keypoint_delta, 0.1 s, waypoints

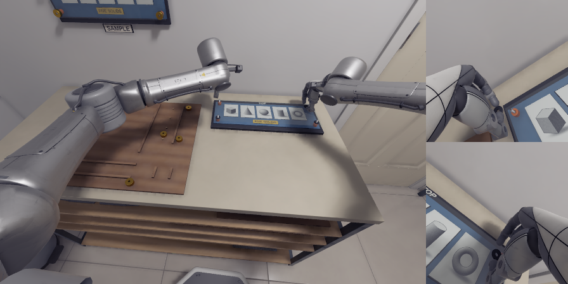R 395 485 635, 0 100 0, 2 0 100, 16, tips 16 28 123, 18 74 124, 7 47 80, -11 44 71. L 14 443 665, 0 100 0, -2 0 -100, 3, tips 18 -38 122, 18 -66 124, 7 -48 70, -11 -45 62. Base. Camera 519, 0 75 66, 100 0 0

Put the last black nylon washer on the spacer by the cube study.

R500500500500500511500501489t501508500i501493500m500501500r500500500 L499501500501499505501499496t501494498i501505497m500500500r500500500 B500500500
